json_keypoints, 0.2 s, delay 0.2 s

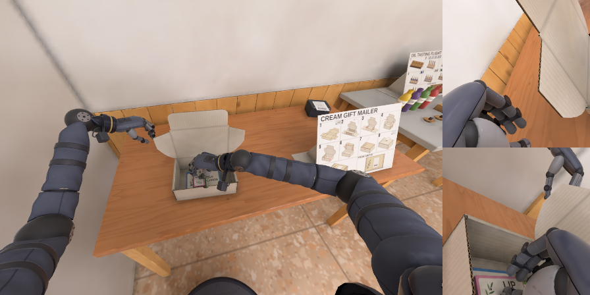R 528 32 852, 18 32 -93, 46 81 37, 13, tips 15 33 125, 21 61 126, 4 61 126, -12 62 122, -27 63 109. L 669 218 948, 17 -26 -95, -54 78 -31, 13, tips 15 -33 125, 21 -61 126, 4 -61 125, -12 -61 122, -28 -63 109. Base. Head -8 44. Camera 132 -11 1379, 71 -10 -70, -14 -99 0
{"right": {"points": [505.4, -6.7, 963.1, 520.0, 18.3, 845.5, 535.2, 45.2, 857.8], "thumb": [14.8, 32.7, 124.8], "index": [21.2, 61.0, 125.6], "middle": [4.4, 60.9, 125.6], "ring": [-12.4, 61.6, 121.6], "little": [-27.3, 63.4, 109.3]}, "left": {"points": [648.6, 248.7, 1061.9, 659.7, 230.8, 942.6, 677.5, 205.1, 952.6], "thumb": [15.5, -33.0, 124.5], "index": [21.1, -60.5, 125.8], "middle": [4.0, -61.0, 124.9], "ring": [-12.2, -61.3, 121.8], "little": [-27.7, -63.2, 109.5]}, "base": [0.0, 0.0, 0.000], "head": [-0.138, 0.768]}

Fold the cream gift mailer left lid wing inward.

{"right": {"points": [505.4, -7.0, 939.7, 520.1, 17.9, 822.0, 535.6, 45.2, 834.6], "thumb": [14.8, 32.3, 124.9], "index": [21.2, 61.2, 125.6], "middle": [4.4, 60.3, 125.2], "little": [-27.3, 63.2, 109.2]}, "left": {"points": [650.0, 186.5, 1061.0, 661.0, 165.2, 942.3, 675.8, 138.3, 952.9], "thumb": [15.5, -33.0, 124.6], "index": [21.1, -60.7, 125.9], "middle": [4.1, -61.3, 124.8], "little": [-27.6, -63.2, 109.5]}, "base": [-0.1, 0.0, -0.001]}
